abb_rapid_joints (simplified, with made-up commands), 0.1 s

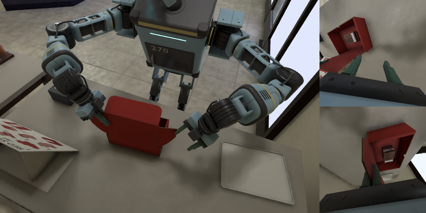R joints 117 36 -90 83 -66 68 -51, 580 -108 172, -2 52 -85, -100 -6 -1, 3. L joints 114 48 -82 92 -75 76 16, 558 200 180, 3 -44 -90, 44 81 -38, 63. Torso joints 400. Base. Camera 937 205 778, -63 -18 -76, -32 95 4
T_ROB_R: MoveAbsJ [117.2,35.6,-90.3,82.6,-66.3,68.1,-51.2], v10, fine, tool0;
T_ROB_R: g_MoveTo 2.7;
T_ROB_L: MoveAbsJ [113.5,48.1,-81.9,92.0,-74.7,76.2,16.3], v10, fine, tool0;
T_ROB_L: g_MoveTo 63.1;
Set_torso [399.7];
Set_base [0.0,0.0,0.0];

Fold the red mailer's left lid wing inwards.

T_ROB_R: MoveAbsJ [117.3,35.3,-90.3,82.6,-66.3,68.0,-50.9], v20, fine, tool0;
T_ROB_R: g_MoveTo 0.3;
T_ROB_L: MoveAbsJ [112.4,48.3,-80.8,94.6,-75.2,74.7,9.9], v150, fine, tool0;
T_ROB_L: g_MoveTo 64.0;
